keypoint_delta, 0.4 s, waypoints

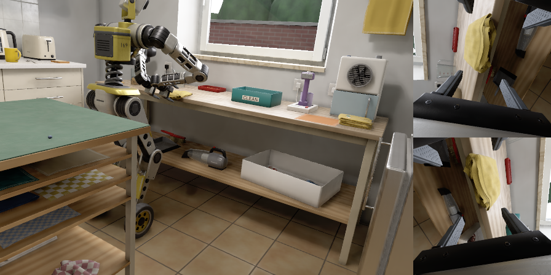R -187 310 2024, 48 45 76, 24 -89 38, 84. L -288 309 2088, 48 45 76, -24 89 -38, 84. Base. Camera 1121, 2 28 96, 100 -8 0

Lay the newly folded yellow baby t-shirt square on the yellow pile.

R500530500515470526498458500 L501531499515471526499459500 B500500500
